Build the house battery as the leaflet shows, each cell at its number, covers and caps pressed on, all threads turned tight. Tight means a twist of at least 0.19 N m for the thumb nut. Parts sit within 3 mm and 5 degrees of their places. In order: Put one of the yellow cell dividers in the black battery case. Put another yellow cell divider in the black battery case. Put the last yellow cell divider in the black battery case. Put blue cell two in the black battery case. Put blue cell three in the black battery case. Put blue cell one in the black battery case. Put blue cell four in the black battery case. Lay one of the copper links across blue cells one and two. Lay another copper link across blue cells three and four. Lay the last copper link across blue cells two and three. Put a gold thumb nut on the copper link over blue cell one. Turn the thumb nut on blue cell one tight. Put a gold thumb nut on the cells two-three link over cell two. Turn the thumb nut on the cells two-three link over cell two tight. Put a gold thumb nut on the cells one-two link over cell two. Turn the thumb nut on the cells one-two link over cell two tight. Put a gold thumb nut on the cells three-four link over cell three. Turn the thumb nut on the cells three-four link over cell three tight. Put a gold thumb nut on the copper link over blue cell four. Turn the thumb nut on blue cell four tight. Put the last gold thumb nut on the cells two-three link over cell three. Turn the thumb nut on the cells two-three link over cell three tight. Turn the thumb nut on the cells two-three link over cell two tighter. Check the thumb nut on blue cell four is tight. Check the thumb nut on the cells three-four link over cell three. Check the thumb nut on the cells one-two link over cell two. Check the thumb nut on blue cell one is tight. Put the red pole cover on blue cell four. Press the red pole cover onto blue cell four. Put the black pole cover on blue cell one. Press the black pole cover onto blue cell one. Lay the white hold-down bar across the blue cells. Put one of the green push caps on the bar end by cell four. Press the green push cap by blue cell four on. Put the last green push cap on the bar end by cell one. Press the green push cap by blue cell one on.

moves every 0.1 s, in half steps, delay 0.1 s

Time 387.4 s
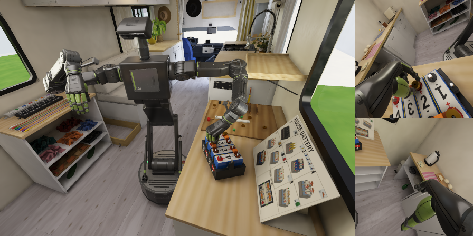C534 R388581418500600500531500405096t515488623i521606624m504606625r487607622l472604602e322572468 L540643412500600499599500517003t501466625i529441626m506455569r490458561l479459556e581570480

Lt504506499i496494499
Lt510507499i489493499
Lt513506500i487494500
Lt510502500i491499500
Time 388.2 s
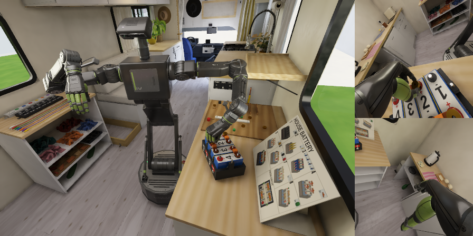C534 R388581418500600500531500405096t515488623i521606624m504606625r487607622l472604602e322572468 L540643412500600499599500517009t514470624i515437625m506455569r490458561l479459556e581570480

Li503514496
Lt498486496i504515495
Lt498485496i504515495
Lt499484496i504515495
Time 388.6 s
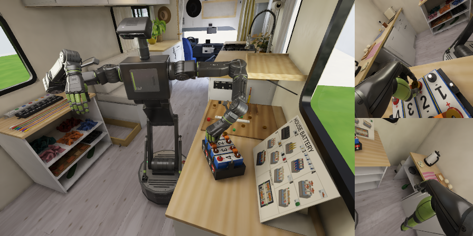C534 R388581418500600500531500405096t515488623i521606624m504606625r487607622l472604602e322572468 L540643412500600499599500517008t510469624i519437626m506455569r490458561l479459556e581570480

Lt499483497i503516495
hold
Lt502483497i499516495
hold
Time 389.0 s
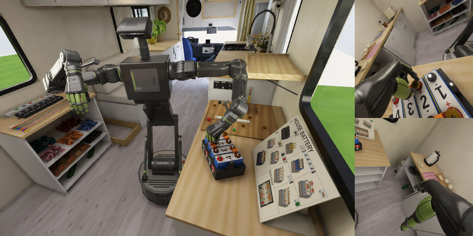C534 R388581418500600500531500405096t515488623i521606624m504606625r487607622l472604602e322572468 L540643412500600499599500517003t504466624i525441625m506455569r490458561l479459556e581570480

Lt497499500i504501500
Lt495501500i505499500
Lt497502500i504497500
Lt501505500i498495500
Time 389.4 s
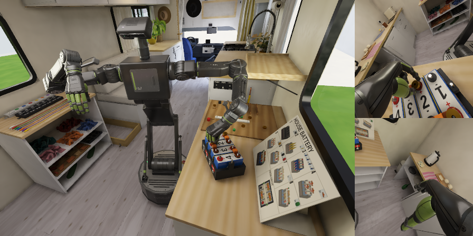C534 R388581418500600500531500405096t515488623i521606624m504606625r487607622l472604602e322572468 L540643412500600499599500517004t501467625i530441625m506455569r490458561l479459556e581570480

Lt507507500i491493500
Lt512507500i487493500
Lt512503500i489497500
Lt507497499i494504499
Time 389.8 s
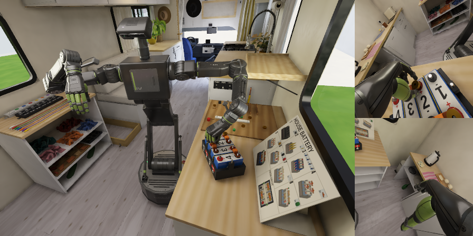C534 R388581417500600500531500405096t515488623i521606624m504606625r487607622l472604602e322572468 L540643411500600499599500517014t512473625i518433625m506455569r490458561l479459556e581570480

Lt504489498i499511498
Lt502485496i501515496
Lt499486496i502515496
Lt498487496
Lt498486497i503515496
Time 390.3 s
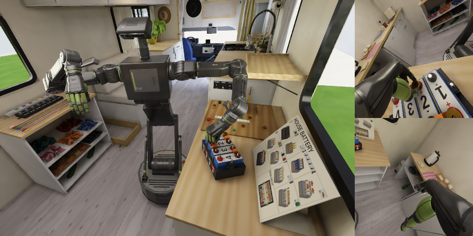C534 R388581418500600500531500405096t515488623i521606624m504606625r487607622l472604602e322572468 L540643412500600499599500517009t513470624i516437625m506455569r490458561l479459556e581570480

Lt498486497i504515496
Lt498485497i504515496
Lt499484496i504515495
Lt500483496i503516495
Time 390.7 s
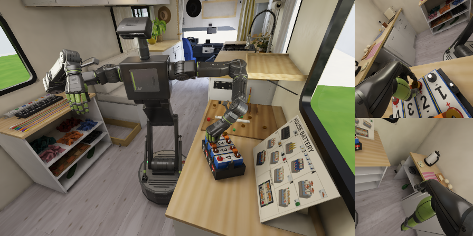C534 R388581418500600500531500405096t515488623i521606624m504606625r487607622l472604602e322572468 L540643412500600499599500517008t510469625i520438626m506455569r490458561l479459556e581570480

Lt501483497
Lt503483497i499515495
Lt497497500i502502500
Lt495500500i503499500
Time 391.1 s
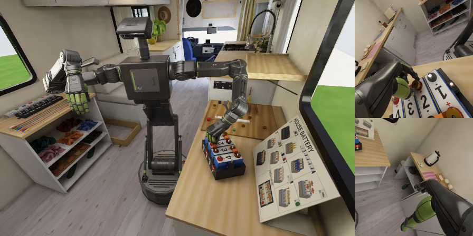C534 R388581417500600500531500405096t515488623i521606624m504606625r487607622l472604602e322572468 L540643411500600499599500517001t503465624i527442625m506455569r490458561l479459556e581570480

Lt496502500i503498500
Lt499503500i500496500
Lt505506500i494493500
Lt511507500i489493500
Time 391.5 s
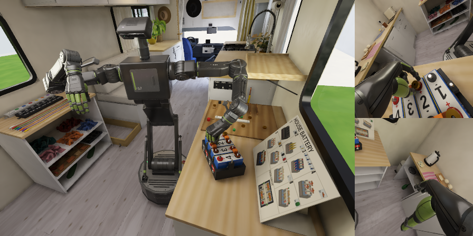C534 R388581418500600500531500405096t515488623i521606624m504606625r487607622l472604602e322572468 L540643412500600499599500517006t500468625i529439625m506455569r490458561l479459556e581570480

Lt513506500i488495500
Lt509500499i492501500
Lt505492498i497508498
Lt502486497i500514497
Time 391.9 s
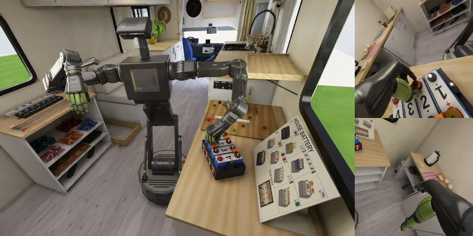C534 R388581417500600500531500405096t515488623i521606624m504606625r487607622l472604602e322572468 L540643411500600499599500517014t513473625i517434625m506455569r490458561l479459556e581570480

Lt499486497i502515496
hold
Lt499486497i503514496
Lt498486496i503515495
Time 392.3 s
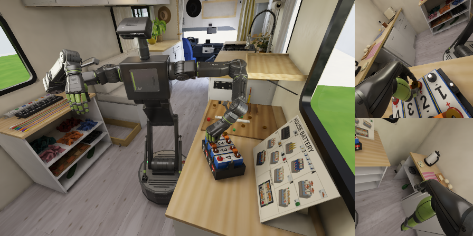C534 R388581418500600500531500405096t515488623i521606624m504606625r487607622l472604602e322572468 L540643412500600499599500517009t513470624i516437625m506455569r490458561l479459556e581570480

Lt498485496i503515495
Lt498484496i503516495
Lt499483497
Li502516495
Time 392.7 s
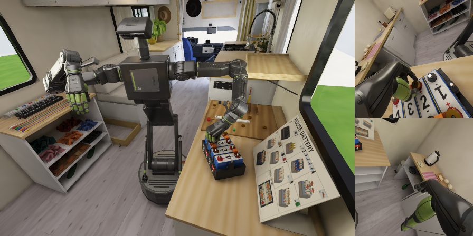C534 R388581417500600500531500405096t515488623i521606624m504606625r487607622l472604602e322572468 L540643412500600499599500517007t507469624i522438625m506455569r490458561l479459556e581570480

Lt502483498i500516496
Lt497496500i503504500
Lt496499500i503500500
Lt496501499i504499499
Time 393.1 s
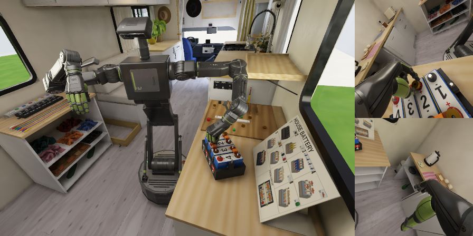C534 R388581417500600500531500405096t515488623i521606624m504606625r487607622l472604602e322572468 L540643412500600499599500517002t502466625i527442626m506455569r490458561l479459556e581570480

Lt498502499i502497499
Lt503505499i497494500
Lt509507500i491493501
Lt513506500i487494500
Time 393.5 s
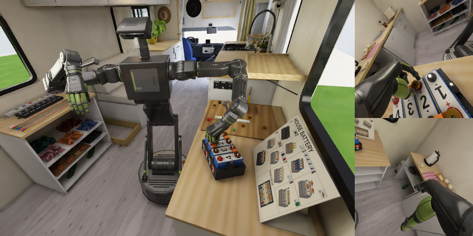C534 R388581418500600500531500405096t515488623i521606624m504606625r487607622l472604602e322572468 L540643412500600499599500517006t501468624i529439625m506455569r490458561l479459556e581570480

L499498503t511502500i490498500
Lt506495499i495505499
Lt503488498i499512498
Lt502485497i501515497
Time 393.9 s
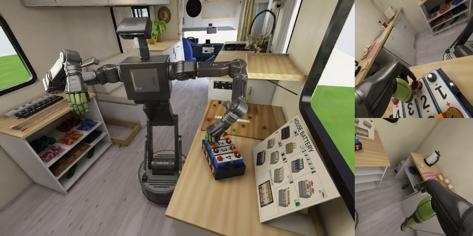C534 R388581418500600500531500405096t515488623i521606624m504606625r487607622l472604602e322572468 L540643411500600499599500517011t514471624i516435625m506455569r490458561l479459556e581570480

Lt499486497i502515496
Lt498486496
Lt498486496i503515495
Lt498485496i504515495
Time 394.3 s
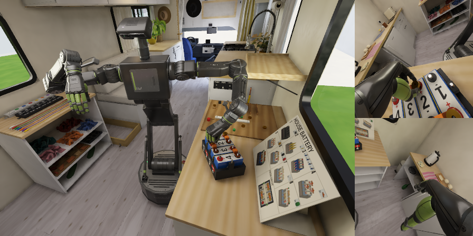C534 R388581418500600500531500405096t515488623i521606624m504606625r487607622l472604602e322572468 L540643412500600499599500517009t513470624i516437626m506455569r490458561l479459556e581570480

Lt498484496
Lt498483497i503516495
Lt500483497i502516495
Lt501483497
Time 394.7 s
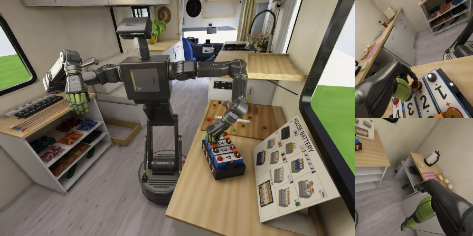C534 R388581417500600500531500405096t515488623i521606624m504606625r487607622l472604602e322572468 L540643412500600499599500517006t507468624i523439626m506455569r490458561l479459556e581570480

Lt503483497i499516495
Lt497497500i503502500
Lt495500500i504499500
Lt496502500i503497500
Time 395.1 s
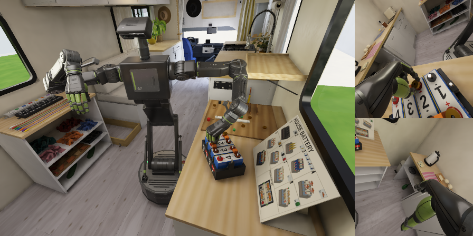C534 R388581418500600500531500405096t515488623i521606624m504606625r487607622l472604602e322572468 L540643412500600499599500517002t501466625i528442625m506455569r490458561l479459556e581570480

Lt500504500i499495500
Lt507506499i493493500
Lt513507500i488493500
Lt513505500i488495500
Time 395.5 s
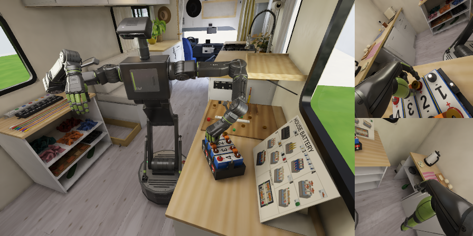C534 R388581417500600500531500405096t515488623i521606624m504606625r487607622l472604602e322572468 L540643411500600499599500517010t504470625i525436625m506455569r490458561l479459556e581570480

Lt508499499i493502499
Lt504490498i498510498
Lt502485497i501515497
Lt499485497i502516497
